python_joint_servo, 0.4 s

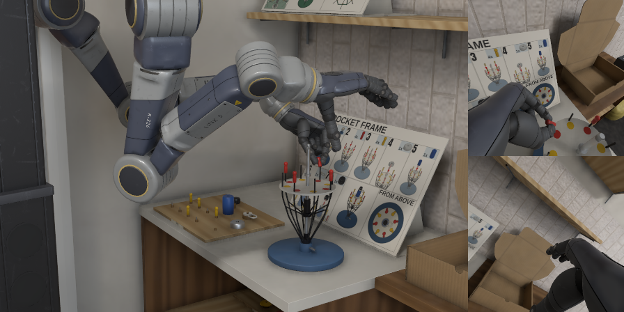R joints -74 15 135 137 45 -79 -46, 380 -359 377, 57 -9 -82, 81 -14 57, 96, tips 15 -12 123, 21 106 124, 4 106 125, -13 107 122, -28 104 102. L joints 1 43 -27 54 53 -59 7, 595 -57 218, -27 -57 -77, -94 34 8, 0, tips 15 -37 124, 16 -55 125, 6 -44 67, -10 -40 59, -21 -40 53. Torso joints 715. Base. Camera -487 -1110 597, 60 76 -24, 78 -62 0
right.servo_j([-1.285, 0.254, 2.359, 2.395, 0.787, -1.370, -0.799])
right.gripper.move(0.096)
right.move_thumb(0.015, -0.012, 0.123)
right.move_index(0.021, 0.106, 0.124)
right.move_middle(0.004, 0.106, 0.125)
right.move_ring(-0.013, 0.107, 0.122)
right.move_little(-0.028, 0.104, 0.102)
left.servo_j([0.018, 0.743, -0.476, 0.950, 0.925, -1.027, 0.125])
left.gripper.move(0.000)
left.move_thumb(0.015, -0.037, 0.124)
left.move_index(0.016, -0.055, 0.125)
left.move_middle(0.006, -0.044, 0.067)
left.move_ring(-0.010, -0.040, 0.059)
left.move_little(-0.021, -0.040, 0.053)
torso.move(0.715)
base.move(0.000, 0.000, 0.000)

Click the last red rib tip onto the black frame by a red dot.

left.servo_j([-0.006, 0.755, -0.571, 1.057, 0.678, -1.047, 0.270])
left.move_thumb(0.017, -0.050, 0.119)
left.move_index(0.019, -0.041, 0.119)
left.move_middle(0.006, -0.044, 0.063)
left.move_ring(-0.010, -0.041, 0.057)
left.move_little(-0.021, -0.042, 0.051)
